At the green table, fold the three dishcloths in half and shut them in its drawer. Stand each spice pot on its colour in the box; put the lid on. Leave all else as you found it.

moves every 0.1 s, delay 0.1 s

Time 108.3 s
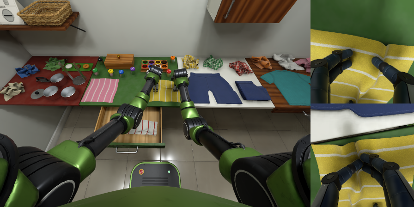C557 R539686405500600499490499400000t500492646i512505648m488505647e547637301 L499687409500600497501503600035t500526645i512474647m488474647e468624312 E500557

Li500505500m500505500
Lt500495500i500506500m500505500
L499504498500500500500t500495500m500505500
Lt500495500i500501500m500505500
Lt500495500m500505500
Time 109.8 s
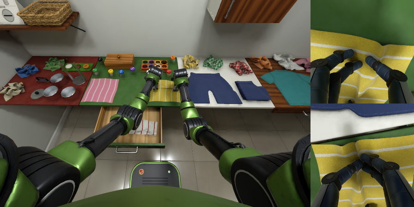C557 R539686405500600499490499400000t500492646i512505648m488505647e547637301 L499686409500600500501500600011t500514646i512477646m488495647e468625311 E500557

Lt500493499m500504499
Lt500493499
Lt500493499
Lt500492499m500501499
Lt500492499
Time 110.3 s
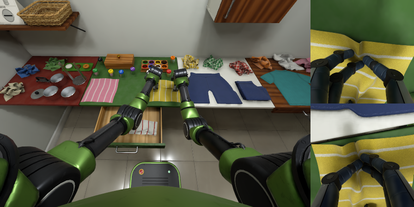C557 R539686405500600499490499400000t500492646i512505648m488505647e547637301 L499686409500600499501501600005t500509647i512477646m488498647e468625311 E500557

Lt500493496m500493499
Lt500493496m500492499
Lt500495497m500492499
Lm500491500
Lm500489501
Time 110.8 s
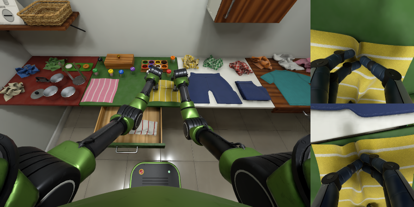C557 R539686405500600499490499400000t500492646i512505648m488505647e547637301 L499687409500600499501501600002t500504644i512478646m488491645e468625311 E500557

Lm500489501
hold
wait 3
L499501497
L499500497
hold
